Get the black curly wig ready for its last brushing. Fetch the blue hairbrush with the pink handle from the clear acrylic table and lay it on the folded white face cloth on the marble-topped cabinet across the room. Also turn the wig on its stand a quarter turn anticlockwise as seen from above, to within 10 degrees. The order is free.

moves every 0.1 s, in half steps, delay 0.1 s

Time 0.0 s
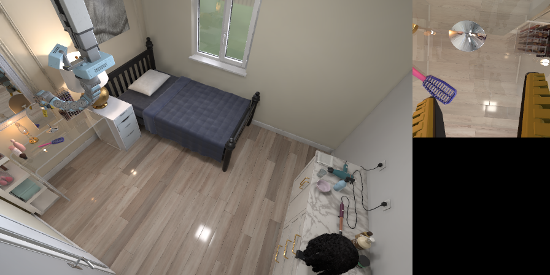C550 R092878639485599508512494599092e154828617

hold
R506508489
R512518471e510520471
R515530450500498500500e518532456
R515538433500496502500
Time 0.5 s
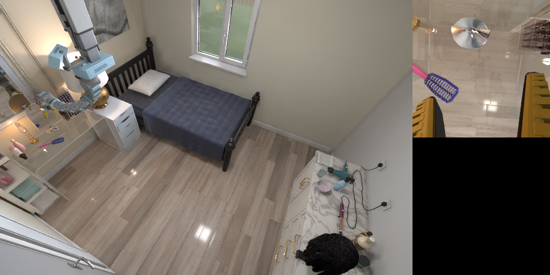C550 R094881634485599507511494599092e155830614

R509546422499492504500
R499554419499490506500
R484554421499486508500e518542468
R476554424496480512500
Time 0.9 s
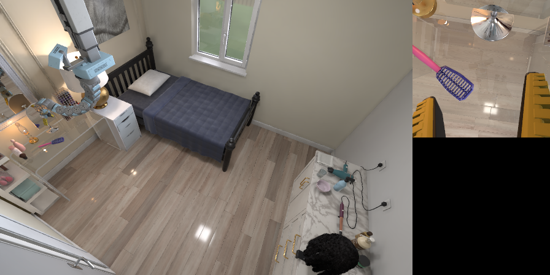C550 R094892617482598506505495600092e161836604

R465552429496476516500
R463550432496472516500
R460542440496470518500
R459538448495468520500
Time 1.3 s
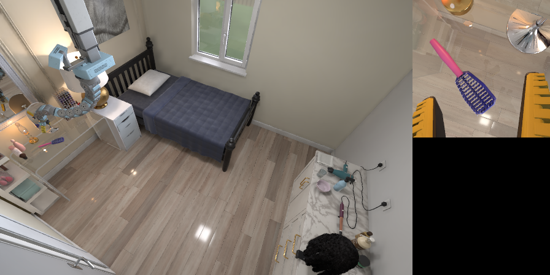C550 R087904601472596500486496599092e162844602

R460536454493468519500
R459534458493470519500
R461530462494470517500
R464528465494472517500
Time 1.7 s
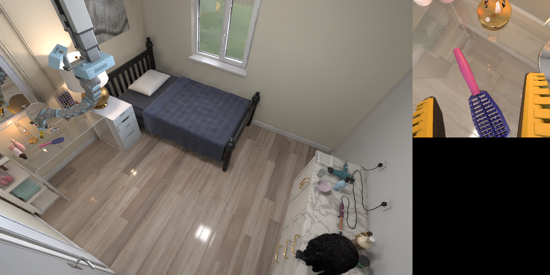C550 R077913590461591488462496592092e159849608

R472522472496476516500
R480514481496482512500
R485506490
hold
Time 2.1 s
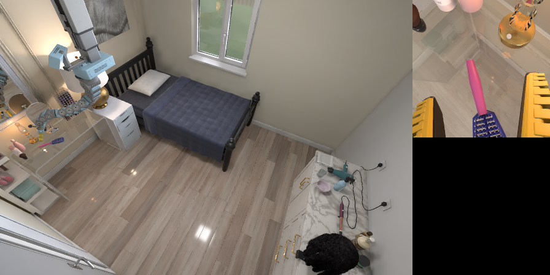C550 R073917586456588481450494587092e155850613

R498500498498498502500
hold
hold
R500504500e501510494
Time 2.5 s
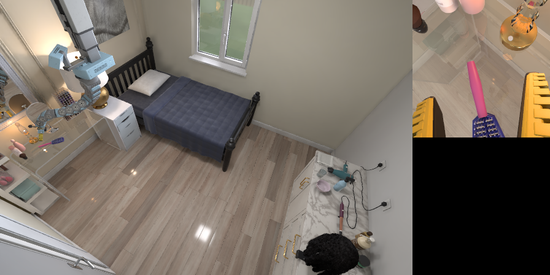C550 R073917585456587480450495586092e155850613

R500520502e505524495
R500536500e502536498
R502546502e500542500
R502546498e500540502
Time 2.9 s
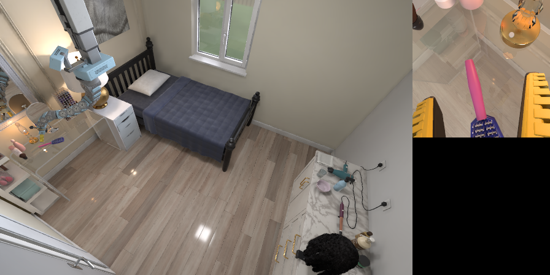C550 R072923586456587480450495586092e156855613

R500540498e500538500
R500530500e500534498
R500514500e503522496
hold
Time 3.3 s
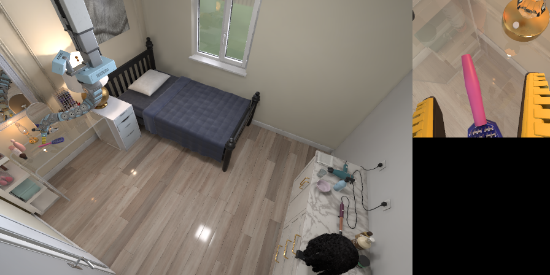C550 R073931585456587479450495586092e156863613

hold
hold
hold
R512512498500500500478
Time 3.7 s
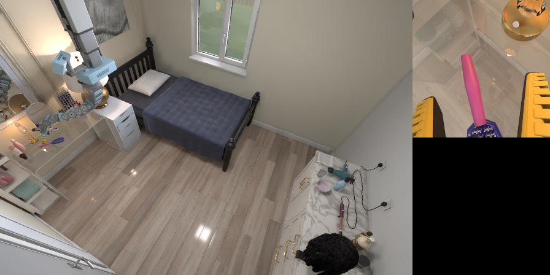C550 R073931585456587480450495586092e156864613

R523526495500500500460
R527540494502500500460
R521542497502500500461
R514538498500500500500
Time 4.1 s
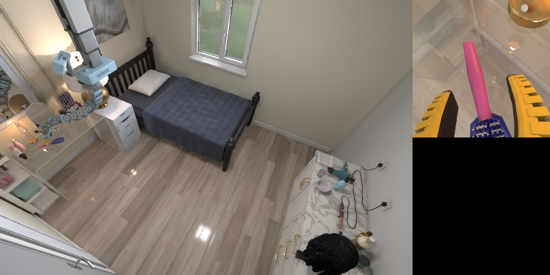C550 R078938584456588480450494586044e161869610

R506530501
R500514500
R500504500
R502502498
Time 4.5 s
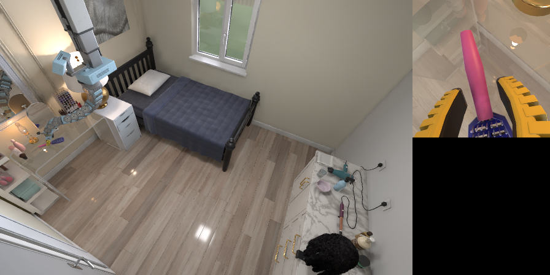C550 R078942584456588480450494586043e161871611

hold
hold
R500504500
R500508500
R500508500
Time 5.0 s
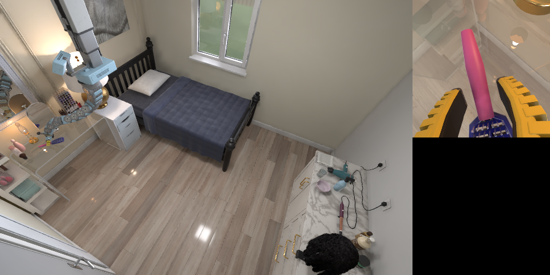C550 R078943584456588480450495586043e160872612

R500508500
R500508502
R500506502
R500508502
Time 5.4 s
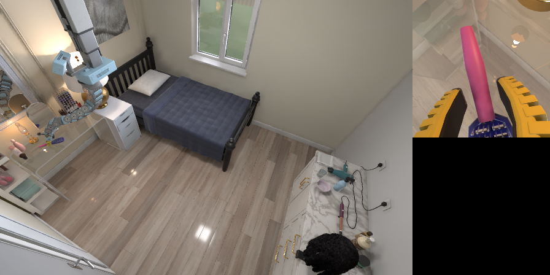C550 R079945584456588480449495586043e160872612

R500500500
R500500502
hold
hold
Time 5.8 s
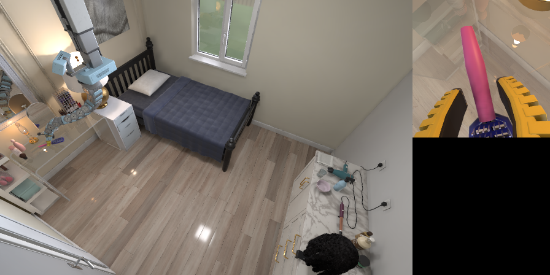C550 R079945584456588479449495586043e160872612

hold
hold
R500502502500500500487
R500504502500500500460
R497506506502500500460
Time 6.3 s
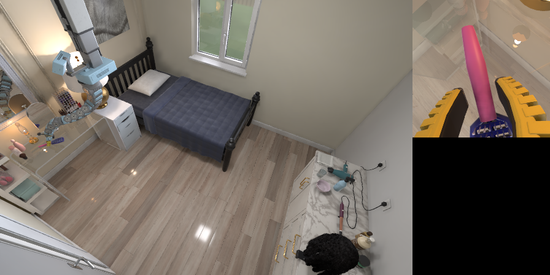C550 R079945583457588479449495586033e160872612

hold
hold
R502506502
hold
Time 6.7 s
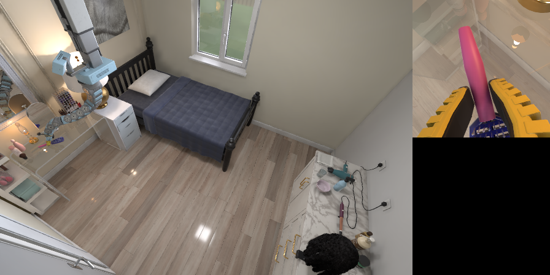C550 R078944584456588480449495586021e160872612

hold
R502482502
R504456501
R505430491
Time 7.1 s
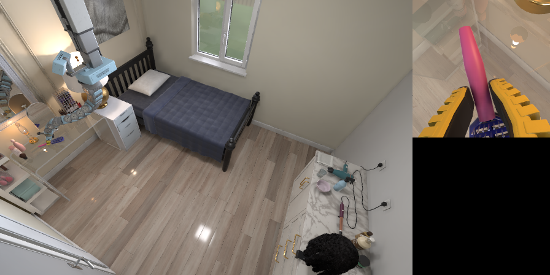C550 R079940585456588480449495586021e161870610

R513418478500498500500
R529420462500494500500
R544428445500492500500
R553432437502490500500
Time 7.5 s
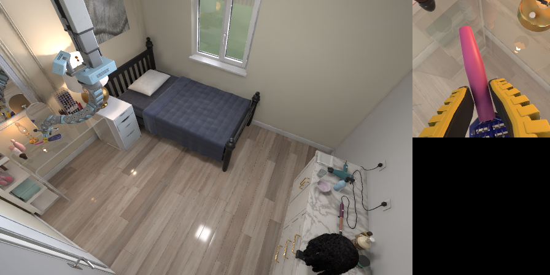C550 R083925578456587478447495585021e167865602

R557434435502488500500
R561438436500490500500
R563438440500490498500
R565438438502488498500
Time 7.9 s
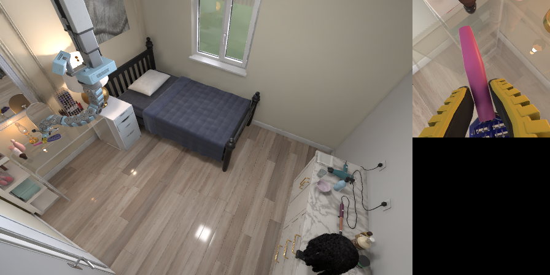C550 R097910565458587474440495580021e180857586

R565438440502488500500
R569440441500488500500
R572442443500488500500
R574444445500488500500
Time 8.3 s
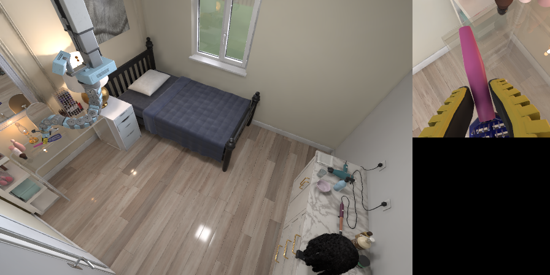C550 R113895551460587470432495573021e196849572

R578448448502488498500
R584452449502488498500
R583454453500488500500
R582460459500486500500
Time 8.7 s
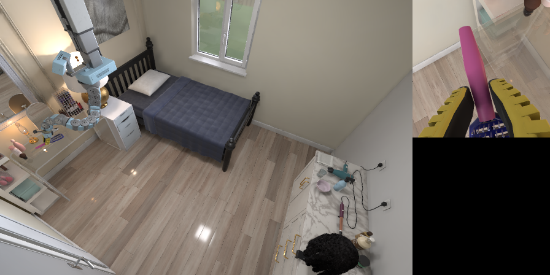C550 R129885541462587467427494568021e207844565

R578462464500488498500e558484478
R575466466500488498500e549500480
R575466468502488500500e551498481
R570472473502488500500e551490485
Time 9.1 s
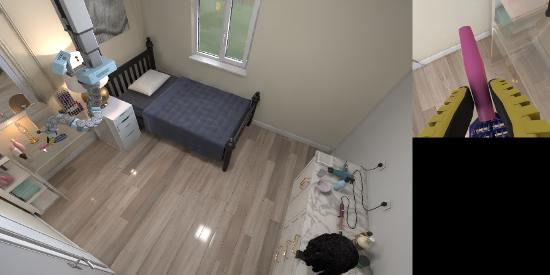C550 R148876533466586463420494560021e224840558

R555478479500492498500e542488491
R536486487500494498500e525494495
R515492494e510496497
hold
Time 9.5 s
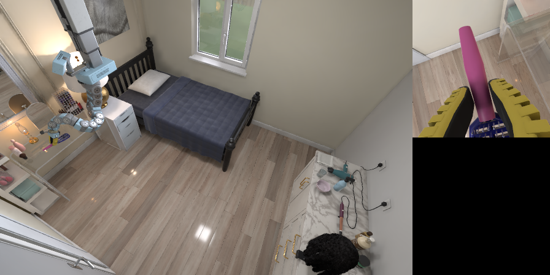C550 R157873530468587462417494556021e230839557

hold
hold
E500493
R500500500 E501471
E503443
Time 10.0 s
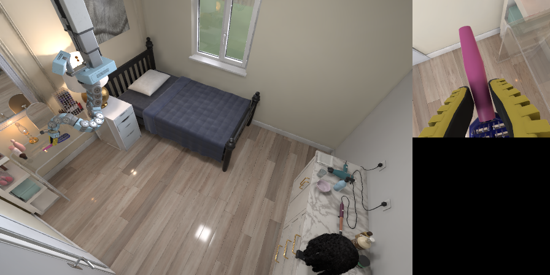C550 R157873530468587462417494556021e230838557

E504423
E504425
E502448
hold
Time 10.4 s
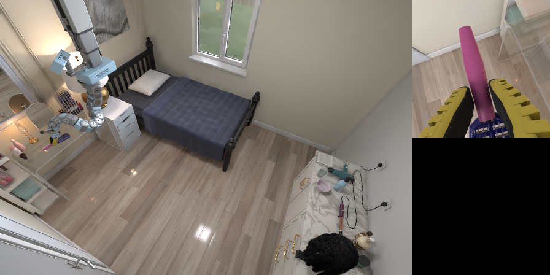C550 R157873530468587462417494556021e230838557

hold
hold
hold
hold
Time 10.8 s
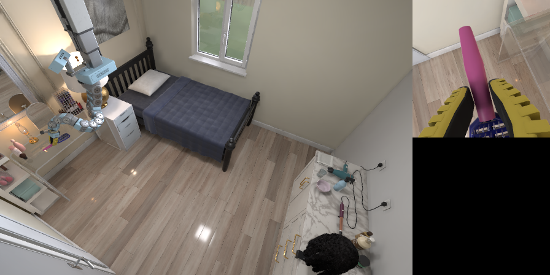C550 R157873530468587462417494556021e230838557

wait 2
B500501502
B500502506
B500503510
B500504514
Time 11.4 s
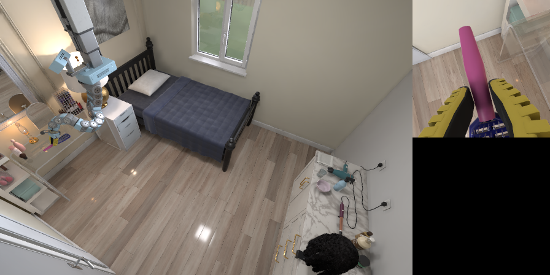C550 R159873529469587461417494555021e231838557

B500506518
B500507523
B501509527
B501511531
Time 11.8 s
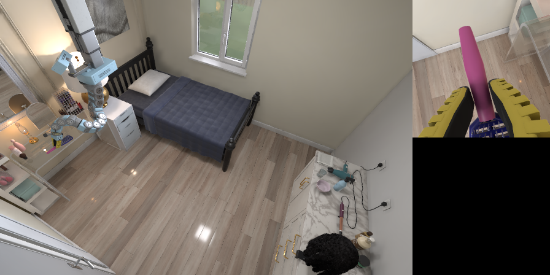C550 R169873522471587459413494550021e239838554

B501514535
B502516539
B502518542
B503520546
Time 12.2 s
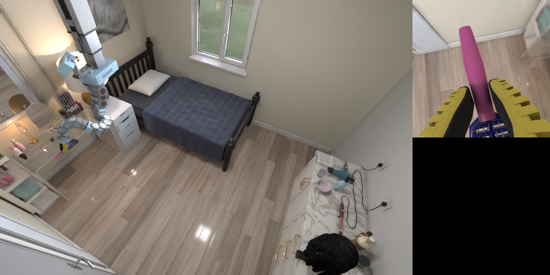C550 R195873508476587456408494538021e261838549

B505523549
B507527553
B509530556
B511532559
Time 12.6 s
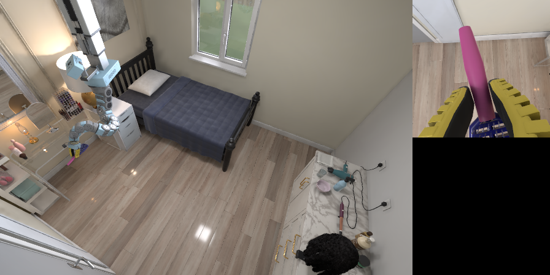C550 R225873494483587453403494525021e281838545

B513535562
B516538565
B521541567
B525543570
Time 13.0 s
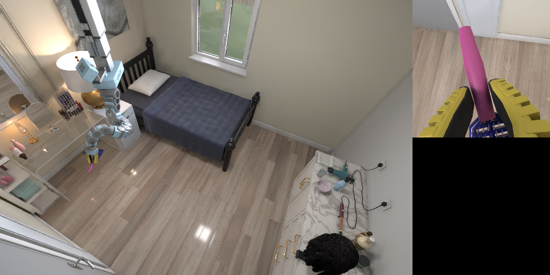C550 R279873478494587450400494503021e326838540

B528544572
B533545574
B538546576
B542547578
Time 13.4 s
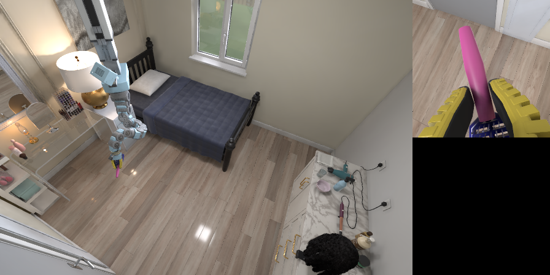C550 R331873469504587450402494483021e359838539

B547546579
B552544580
B556542581
B560539582
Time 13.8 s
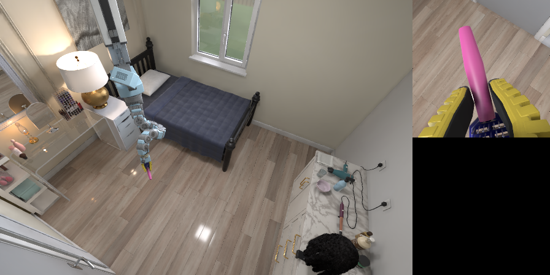C550 R397873465516587453409494459021e406838541

B564536582
B566532582
B568528583
B569523583
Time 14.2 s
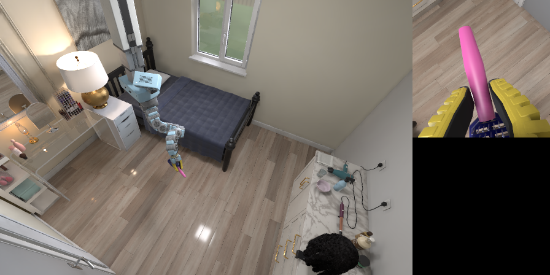C550 R463873470527587458423494437021e453838547

B570518582
B570514581
B569509581
B567504580
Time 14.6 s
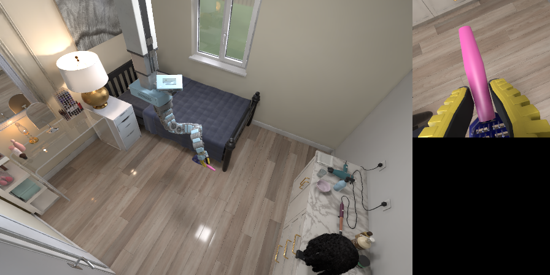C550 R522873484537587467441494419021e493838556

B565500579
B562496577
B558493576
B554490574
